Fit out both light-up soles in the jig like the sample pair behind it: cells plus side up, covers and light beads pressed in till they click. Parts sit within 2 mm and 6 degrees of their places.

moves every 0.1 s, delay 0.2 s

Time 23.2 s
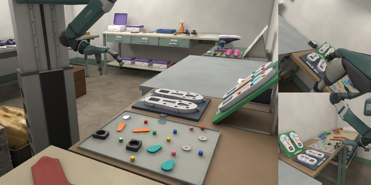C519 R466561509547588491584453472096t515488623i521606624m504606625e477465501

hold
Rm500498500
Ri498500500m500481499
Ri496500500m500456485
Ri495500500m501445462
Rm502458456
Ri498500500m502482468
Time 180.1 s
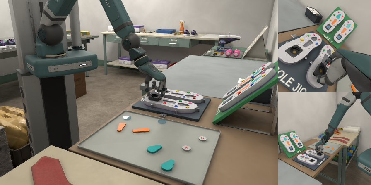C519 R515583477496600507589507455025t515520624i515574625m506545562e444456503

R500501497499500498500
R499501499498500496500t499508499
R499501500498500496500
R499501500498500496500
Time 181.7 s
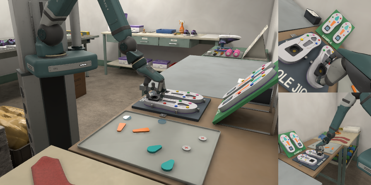C519 R515584476502600504589500455029t514516625i515576625m506545563e445457503

Ri500502500m500500506
Ri500499500m500500505
Rm500501504
R500496500
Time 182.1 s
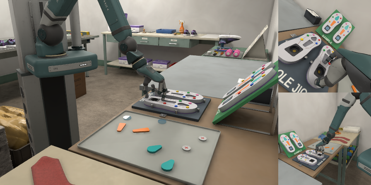C519 R515584476502600504589500455036t515512625i515583626m506543571e445457502

R500489500
R500488500m500500501
R500492500
hold
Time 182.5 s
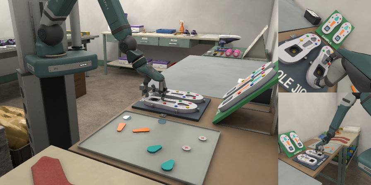C519 R515581476502600504589500455036t515512625i515582626m506544574e443455503

R500500500
hold
Ri500501500
Rt500495501i500507501
Rt500486500i500516500
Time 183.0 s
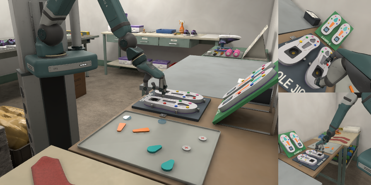C519 R515580476502600504589500455036t515512625i515582626m506544574e442455504

Rt500480499i500520498
Rt500481498i500516498
hold
hold
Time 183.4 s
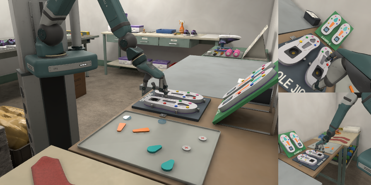C519 R515580476502600504589500455065t515492624i515603625m506544574e442455504

hold
hold
R505500488500502500500t500513501i500491501
R512500475500503500500t500517500i500487501
R518501461499505500500t500515498i500489500
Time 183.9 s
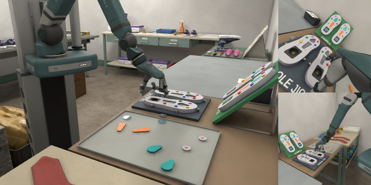C519 R515580476502600504589500455070t515488623i515603624m506544574e443455503

R523500452499505500500t500511493i500495498
R524500448499506500500t500512485i500493488
R525500446499505500500t501510485i501489482
R524500446499505500500t501510489i501490484
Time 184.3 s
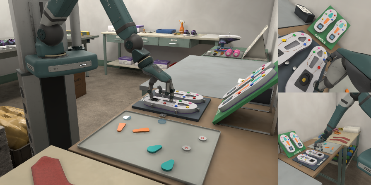C519 R524580460502600503586500449043t515508620i515589625m506544574e447461495

R525500446499504500500t501509495i501490492
R525500446499504500500t500503498i500497497
R524500446499504500500t501510497i502489496m500500498
R524500446499504500500t500501500i501497499m500500499
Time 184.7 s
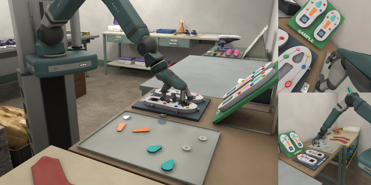C519 R534581439501600502582501443023t517521606i516575608m506544574e453472486

R524502447498503500500t501509498i502489497m500500498
R522510453498502500500t500498501i499502502m500500501
R518519461499502500500t500504499i500495500m500500499
R511526475t500496502i499505503m500500501
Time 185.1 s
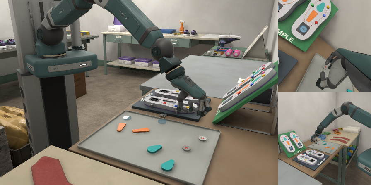C519 R545581417500600501579501439013t517527605i518566605m506544573e458488476

R505526487t500497501m500500501
R502517496499500499500
hold
R500501500
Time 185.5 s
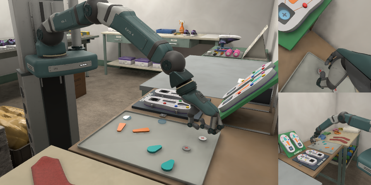C519 R549591408499600501578501438017t517524606i517570608m506544574e461501472

hold
hold
hold
R499506500
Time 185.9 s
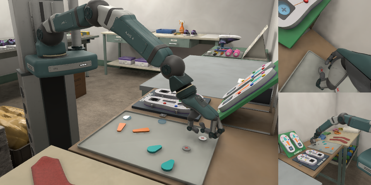C519 R549592408500600500578500438018t517524606i517571608m506544574e461501472

R499512499
R499511499
hold
hold
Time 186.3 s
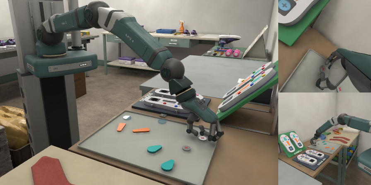C519 R549595408500600500578500438018t517524606i517571608m506544574e462503472

hold
Rt500505500i500495500
hold
Ri501495500
Ri501495500
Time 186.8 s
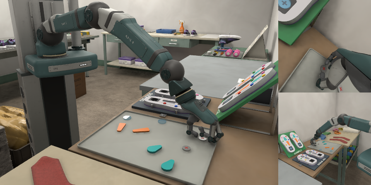C519 R549595408500600500578500438015t517526606i517568608m506544574e462503472

Ri501495500
Rt500501500i500495500
Rt500499500i500499499
R500500500t500500499i500499498m500500498
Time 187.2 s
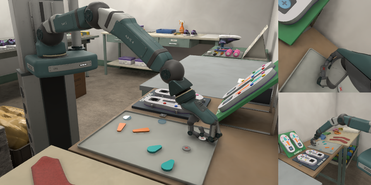C519 R549595408500600500578500438010t517528607i518563608m506544574e462503472

Rt501503499i501497499m500500497
Rm500500497
Ri500497500m500500497
Rt500502499m500500497
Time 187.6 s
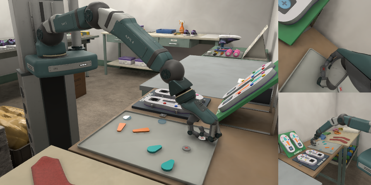C519 R549595408500600500578500438010t517528607i518563608m506544572e462503472

hold
R500500500
R500495500
R500488501
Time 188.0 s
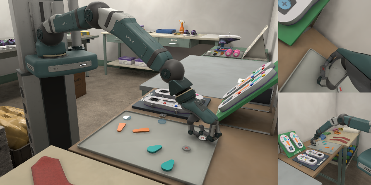C519 R549595408500600500578500438009t518529607i518563608m506544569e462503472

R498477509500499500500
R496470520500498500500
R492476536500496500500t500502499i501496498
R490488550500495500500
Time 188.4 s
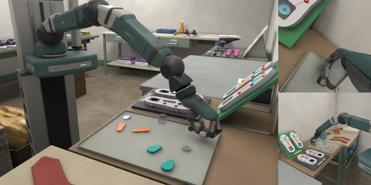C519 R548589410500600500579500438007t518530606i518561608m506544569e460495474

R489497555500494500500t500504501i501496501m500500506
R493499538t500504501i500496501
R497500516501498501500t500504501i500496501
R500501502t500504500i500495500
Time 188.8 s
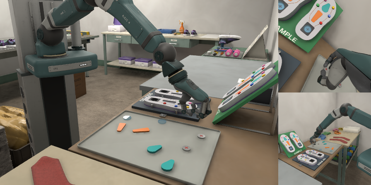C519 R544584429501600499583499444002t518533606i519557608m506543571e458480483

hold
Rt500503500
R501500497t500493500i499512500
R503501486500502500500t499486501i498518500
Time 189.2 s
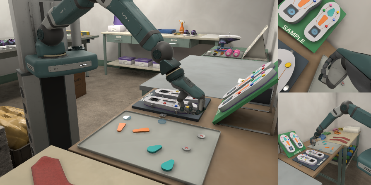C519 R544584431500600500583500445000t518537607i519552608m506543574e458480483

R506503473500503500500
R510507461500504500500
R511511458500504500500t500497499
R508517467500503499500
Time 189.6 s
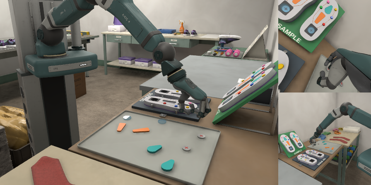C519 R546585424500600500582500443016t517525608i517569608m506544574e459487479

R504519481499502499500
R501513492
R500504497
hold
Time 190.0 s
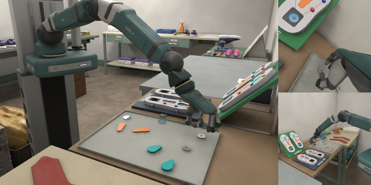C519 R549591412500600500579500439018t517523607i517570608m506544574e461498474

R499500500500500500500
R500500500
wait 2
R499507499
R499513498
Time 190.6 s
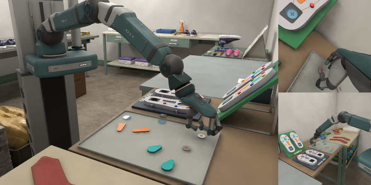C519 R549592412500600500579500439018t517523607i517570608m506544574e461498474

R499511499
R500504500
R500500500
hold
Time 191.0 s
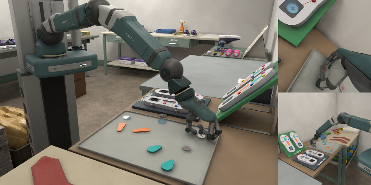C519 R548595411500600500579500439018t517523607i517570608m506544574e462500473

Rt500505500i500494500
hold
Ri501494500
Rt500503500i501494500
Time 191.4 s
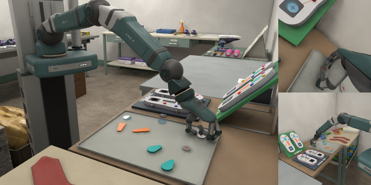C519 R549595411500600500579500439015t517525607i517567608m506544574e462501473

Ri501494500
Rt500498499i500499499
Rt500499499i500499498m500500497
Rt500502499i500497498
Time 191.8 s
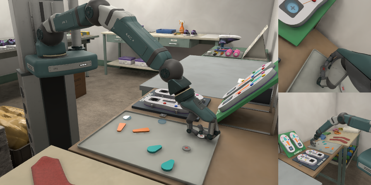C519 R549595411500600500579500439010t517528607i518562609m506544574e462501473

Ri500496499m500500497
Rm500500497
Rt500502499m500500497
R500500500
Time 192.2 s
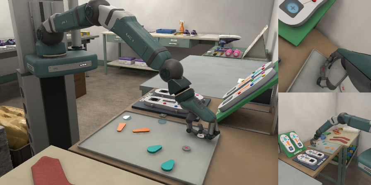C519 R548595411500600500579500439010t517528607i518562608m507544571e462500473

R500496500
R500489501
R498477508
R496469518500498500500
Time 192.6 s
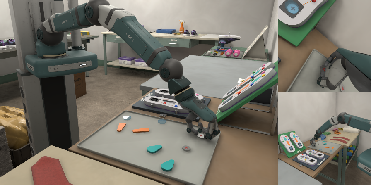C519 R549594411500600500579500439010t517528607i518562608m507544569e462499474

R493475534500496500500
R490488547500495500500t500502499i500498499
R488497555500494500500t500502500
R490499547501495501500t500504501i500496501m500500506
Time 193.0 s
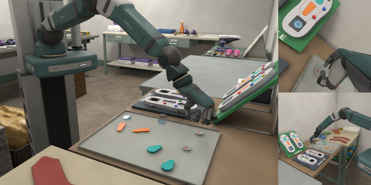C519 R546584421500600500581499442007t517529606i518559607m507544569e459484480

R495500526501497501500t500504501
Rt500504501i500496501
Rt500504500i500495500
Rt500504500
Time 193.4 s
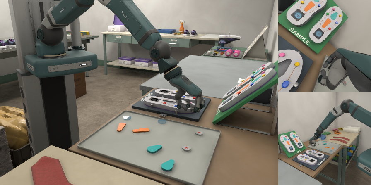C519 R543584436500600500585500447001t517533607i519555608m507543574e457478485

Rt500500499i500502500
R502501491500501500500t500487501i498518499
R505501479500502500500
R508504466500504500500
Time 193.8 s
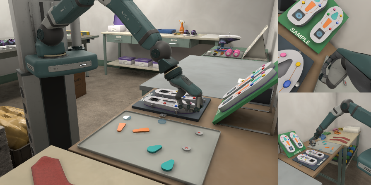C519 R543584436500600500585500447000t517536606i519554608m507543574e458478485

R511508457500505500500t499496499i499505500
R509514461500504500500
R506520474
R502516487499501499500
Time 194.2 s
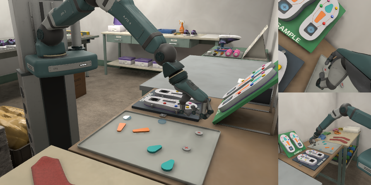C519 R547586422499600500582501442018t517524607i517570607m507544574e460490478

R501508495
hold
hold
R499506500
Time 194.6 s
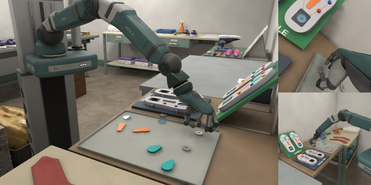C519 R548592417500600500581500441019t516523606i517570608m507544574e461494476

R498511499
R499510499
hold
hold
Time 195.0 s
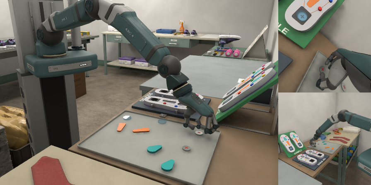C519 R548595417500600500581500441019t516523606i517570608m507544574e462496475

hold
Rt501505500i501495500
hold
Ri501495500
Ri500495500
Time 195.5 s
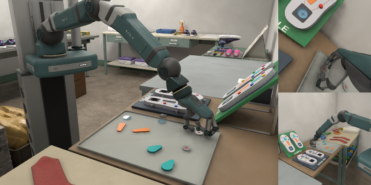C519 R548595417500600500581500441014t517526607i518567608m507544574e462496475

Rt500501500i500495500
Rt500502500i500495500
Rt500499500i500499500
Rt500501499i500499499m500500498
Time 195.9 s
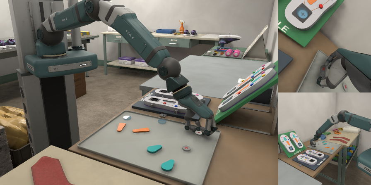C519 R548595417500600500581500441010t517528607i518563608m507544574e462496475

Rm500500497
Rt500503499i500497499m500500497
Rm500500497
Rm500500497
hold
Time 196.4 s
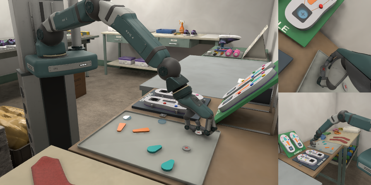C519 R548595417500600500581500441010t517528607i518563608m507544571e462496475

R500500500
R500498500
R500496500
R500495500
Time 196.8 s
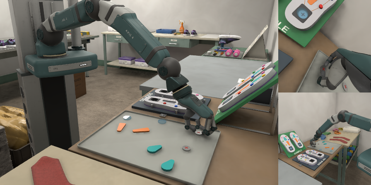C519 R548595417500600500581500441009t517529607i518563608m507544569e462496476

hold
hold
hold
R499488502
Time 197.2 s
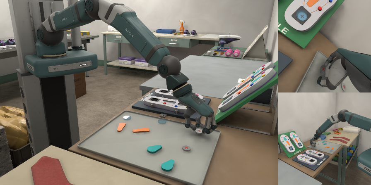C519 R548593417500600500581500441009t517529607i518563608m507544569e461495476

R498477507
R495474523500498500500
R491481539500496501500
R489489550500494501500
